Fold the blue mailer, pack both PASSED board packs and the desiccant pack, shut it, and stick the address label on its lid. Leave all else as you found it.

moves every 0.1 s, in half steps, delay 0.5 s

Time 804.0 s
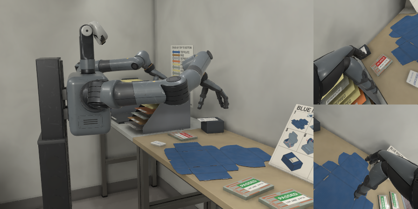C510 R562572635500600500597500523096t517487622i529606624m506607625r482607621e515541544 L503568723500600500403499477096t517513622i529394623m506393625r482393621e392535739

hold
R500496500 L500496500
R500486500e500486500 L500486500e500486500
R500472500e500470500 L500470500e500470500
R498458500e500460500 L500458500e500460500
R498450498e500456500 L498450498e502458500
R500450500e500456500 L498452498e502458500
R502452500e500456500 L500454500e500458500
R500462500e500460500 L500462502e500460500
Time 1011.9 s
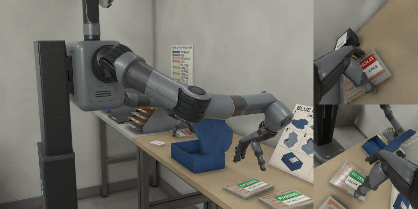C510 R582609544500600500442500581096t517487622i529604624m506607625r482607621e524543488 L537631735502600501404502472096t517513621i529391621m506389622r482392621e448565672

hold
hold
L496498500i499519505m500506501r501508502
L496492498
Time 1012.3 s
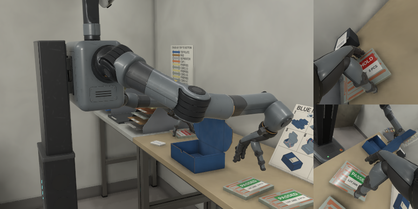C510 R582609544500600500442500581096t517487622i529604624m506607625r482607621e524543488 L537631735501600500404501472096t518512622i530389621m506389622r482391621e447565672

L498486494500496502500
L501480486500492500500
L503478472500486500500
L502484460502482500500
L504490456502482500500
L502500458500482500500t498481503i499520505m500504501r501509502
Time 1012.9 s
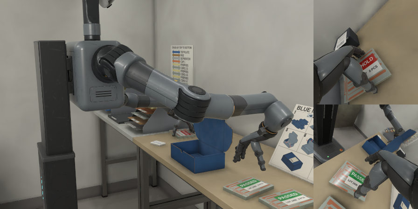C510 R583609544500600500442500581096t517487622i529604624m506607625r482607621e524543488 L536631735500600500404500472096t517513621i529390621m506390622r482392621e447565673

L502508468500486500500
L501512478500490500500
L501510488
L500508496
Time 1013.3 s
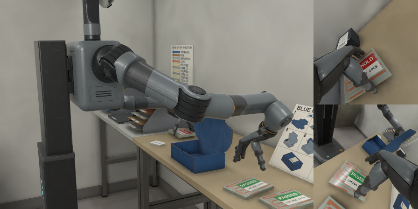C510 R583609544500600500442500581096t517487622i529604624m506607625r482607621e524543488 L536628729500600500407500463096t517513621i529390621m506391622r482392621e442570669

L500504500502500500500
hold
hold
hold
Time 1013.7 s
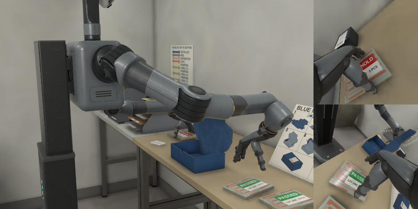C510 R583609544500600500442500581096t517487622i529604624m506607625r482607621e524543488 L537630722500600499412500453096t517513621i529391621m506391622r482392621e440574664

hold
hold
hold
L500504500t499491502i499510503m500502500r501505501
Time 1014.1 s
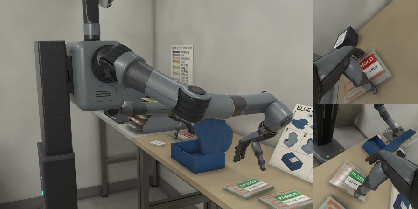C510 R582609544500600500442500581096t517487622i529604624m506607625r482607621e524543488 L537631722500600500412501452096t517513621i529391621m506391622r482392621e440575663

Lt501500500i500501500m500501500r500501500
L498502500t500501500i500499500m500499500r500499499
Lt500501500i500498499m500498499r500498499
L500502500t500501500i500498499m500497499r500497499
Lt500501500i500498498m500496498r500497499
Lt500506496i501492494m500489493r499492495
Lt500515491i501489492m500485489r499491494
Lt500511494m500489492r499493495
Lt500505498i500496498m500496498
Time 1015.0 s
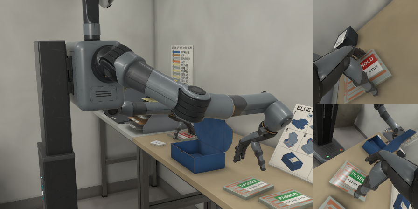C510 R582609544500600500442500581096t517487622i529604624m506607625r482607621e524543488 L537631722500600500412500452096t517517620i530389621m506390622r482391620e440575663

Li500501501m500502502
L500498500t500499501i500503503m500504504
L500496500m500504504
Lt500503498i500502501
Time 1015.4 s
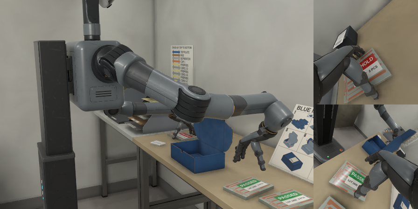C510 R583609544500600500442500581096t517487622i529604624m506607625r482607621e524543488 L537632722500600500412500452096t517526616i531380614m506377613r481382614e440575663

L498494500
L498490500m500501500
L500476500
L500458500
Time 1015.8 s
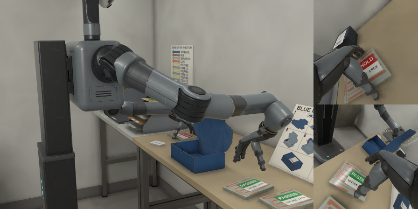C510 R582609544500600500442500581096t517487622i529604624m506607625r482607621e524543488 L537631722500600500412500452096t517523618i531379615m506377614r481380613e440575663

L498438500
L494422496500498500500
L477426483500494500500
L454450462500490500500
